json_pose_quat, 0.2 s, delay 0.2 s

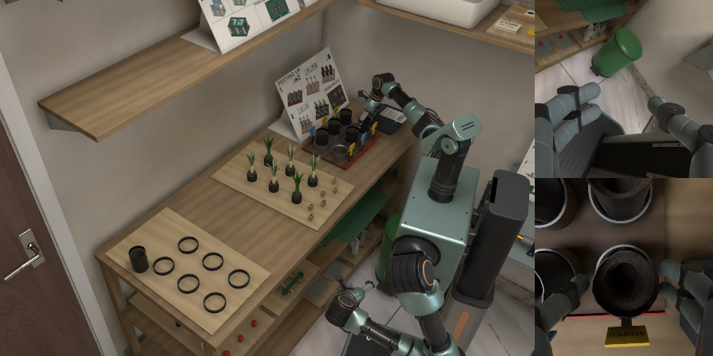R 429 -775 87, 24 -7 -97, -25 -97 1, 65, tips 0 -42 145, 12 41 146, -12 41 147. L 207 51 14, -8 -84 -53, -73 -31 60, 44, tips 0 31 145, 12 -30 147, -12 -30 147. Base. Camera 88 1097 1409, 30 -68 -67, -92 -40 0
{"right": {"position": [0.429, -0.775, 0.087], "rotation": [0.019, 0.984, -0.127, 0.122], "gripper": 0.065, "thumb": [0.000, -0.042, 0.145], "index": [0.012, 0.041, 0.146], "middle": [-0.012, 0.041, 0.147]}, "left": {"position": [0.207, 0.051, 0.014], "rotation": [0.455, 0.794, -0.369, 0.163], "gripper": 0.044, "thumb": [0.000, 0.031, 0.145], "index": [0.012, -0.030, 0.147], "middle": [-0.012, -0.030, 0.147]}, "base": [0.000, 0.000, 0.000]}

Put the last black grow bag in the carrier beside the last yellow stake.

{"right": {"position": [0.430, -0.774, 0.122], "gripper": 0.074, "thumb": [0.000, -0.047, 0.145], "index": [0.012, 0.046, 0.147], "middle": [-0.012, 0.046, 0.147]}, "left": {"gripper": 0.045, "thumb": [0.000, 0.031, 0.146], "index": [0.012, -0.031, 0.147], "middle": [-0.012, -0.031, 0.147]}}
